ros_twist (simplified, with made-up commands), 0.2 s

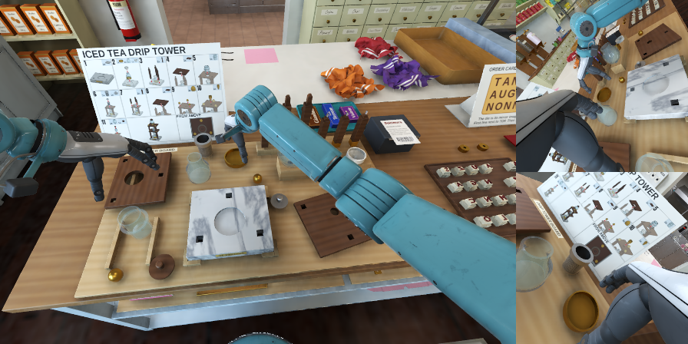R 640 6 847, -1 0 -100, 94 33 -1, 92, tips 15 -7 124, 24 100 126, 6 100 126. L 469 233 943, 0 1 -100, -65 76 1, 96, tips 15 12 123, 23 -106 124, 6 -106 125. Base. Camera 159 -7 1319, 63 -6 -78, -10 -100 0

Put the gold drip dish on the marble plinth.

right_twist: {linear: {x: 0.061, y: 0.029, z: -0.096}, angular: {x: 0.03, y: 0.00, z: -0.20}}
right_gripper: {position: 0.091}
right_thumb: {thumb_x: 0.000, thumb_y: 0.000, thumb_z: 0.000}
right_index: {index_x: 0.000, index_y: 0.000, index_z: 0.000}
right_middle: {middle_x: 0.000, middle_y: 0.000, middle_z: 0.000}
left_twist: {linear: {x: 0.000, y: 0.000, z: 0.000}, angular: {x: 0.00, y: 0.00, z: 0.00}}
left_gripper: {position: 0.096}
left_thumb: {thumb_x: 0.000, thumb_y: 0.000, thumb_z: 0.000}
left_index: {index_x: 0.000, index_y: 0.000, index_z: 0.000}
left_middle: {middle_x: 0.000, middle_y: 0.000, middle_z: 0.000}
cmd_vel: {linear: {x: 0.000, y: 0.000}, angular: {z: 0.00}}
